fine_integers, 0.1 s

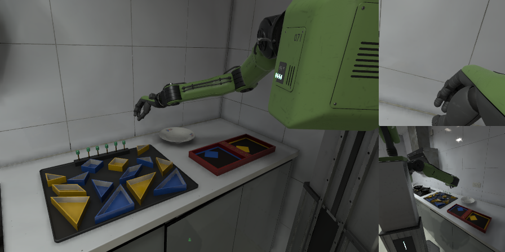R 484 -578 198, 50 -10 -86, 41 -85 33, 13, tips 15 33 125, 24 61 125, 6 60 126, -10 40 66. Base. Camera 345 432 550, -9 -93 -36, -100 7 6
48392,-57849,19783,27334,7283,6948,1320,1508,3256,12456,2370,6107,12541,621,6045,12552,-1002,4017,6645,0,0,0

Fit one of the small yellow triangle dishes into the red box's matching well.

48436,-58101,19471,27374,7052,6827,1278,1514,3268,12456,2379,6102,12516,697,6108,12559,-1006,4041,6590,0,0,0
